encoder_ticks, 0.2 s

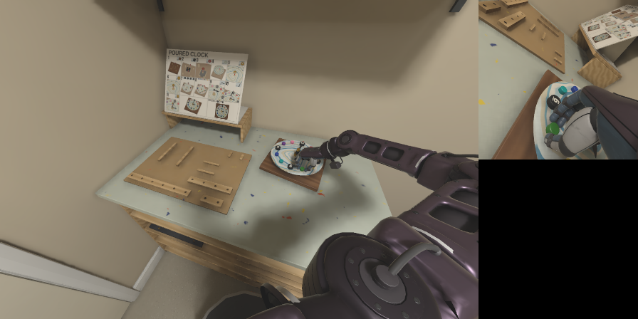R joints 84 105 -103 91 121 -41 -49, 346 -512 57, 3 2 -100, 95 30 4, 16, tips 13 25 104, 20 53 105, 5 54 105, -8 36 47, -19 35 43. Torso joints 606. Base. Head -34 44. Camera 118 -49 532, 60 -40 -69, -56 -83 0
3009,3239,873,3088,3427,1586,1493,16,13,25,104,20,53,105,5,54,105,-8,36,47,-19,35,43,606,0,0,2048,1663,2544

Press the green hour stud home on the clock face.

3009,3238,871,3087,3428,1587,1491,29,13,17,104,20,59,105,5,59,105,-8,35,51,-18,34,46,606,0,0,2048,1663,2544
